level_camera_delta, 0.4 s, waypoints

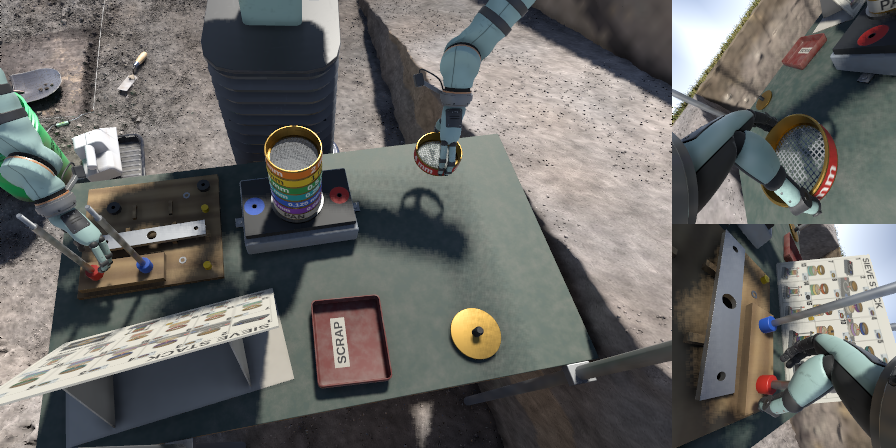R -455 790 326, -20 93 -29, 82 0 -57, 55, tips 13 6 104, 17 74 105, 4 73 105. L 268 753 580, 0 100 0, -3 0 100, 81, tips 13 18 99, 18 -96 100, 3 -95 102. Base. Camera 1587, 4 89 46, 100 -4 0

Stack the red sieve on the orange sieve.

R500500500t500500500i500500500m500499500 L471448422500497500500t499486504i499512504m500506501 B500500500
